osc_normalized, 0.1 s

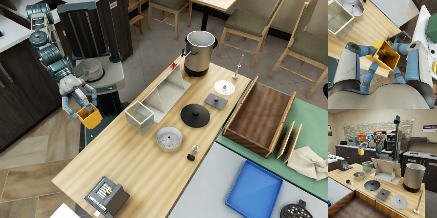R 500 1 1102, 58 34 -74, 51 -86 0, 75, tips 0 -37 156, 48 0 157, 0 57 159, -31 0 158. Base. Camera 1172 184 1862, -60 16 -78, 24 97 1

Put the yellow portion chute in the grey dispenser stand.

[0.000, 0.000, 0.000, 0.000, 0.000, 0.000, 0.25, 0.000, 0.000, 0.000, 0.000, 0.000, 0.000, 0.000, 0.000, 0.000, 0.000, 0.000, 0.000, 0.119, 0.002, 0.072]
